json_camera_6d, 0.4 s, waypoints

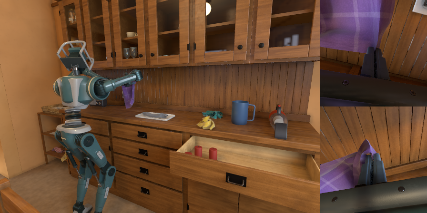R -275 -244 1823, 56 -3 83, 83 9 -55, 2. L -421 -258 1925, 57 -3 82, -82 -9 56, 2. Base. Camera 599, -3 -98 -20
{"right": {"position": [-0.275, -0.244, 1.823], "rotation": [0.055, -0.996, -0.074, 0.828, 0.087, -0.554], "gripper": 0.002}, "left": {"position": [-0.421, -0.258, 1.925], "rotation": [-0.054, 0.996, 0.074, -0.822, -0.086, 0.562], "gripper": 0.002}, "base": [0.000, 0.000, 0.000]}

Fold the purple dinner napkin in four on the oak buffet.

{"right": {"position": [-0.304, -0.235, 1.782], "rotation": [0.086, -0.996, -0.033, 0.824, 0.090, -0.559], "gripper": 0.003}, "left": {"position": [-0.450, -0.250, 1.884], "rotation": [-0.083, 0.996, 0.030, -0.827, -0.085, 0.556], "gripper": 0.003}, "base": [0.000, 0.000, 0.000]}
